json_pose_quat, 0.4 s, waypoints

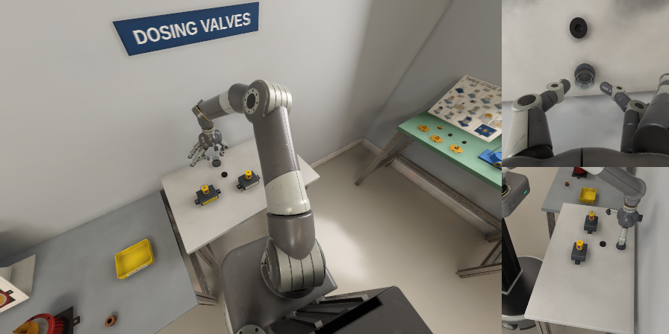R 699 74 76, 0 0 -100, -3 100 0, 54, tips 0 -40 176, 30 124 157, 0 37 178, -30 124 157. Camera 10 129 816, 57 -22 -79, -36 -93 0
{"arm": {"position": [0.699, 0.074, 0.076], "rotation": [0.002, -0.015, 1.000, 0.000], "gripper": 0.054, "thumb": [0.000, -0.040, 0.176], "index": [0.030, 0.124, 0.157], "middle": [0.000, 0.037, 0.178], "ring": [-0.030, 0.124, 0.157]}}

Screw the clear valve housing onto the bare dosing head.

{"arm": {"position": [0.700, 0.074, 0.053], "rotation": [0.003, -0.015, 1.000, 0.000], "middle": [0.000, 0.038, 0.178]}}
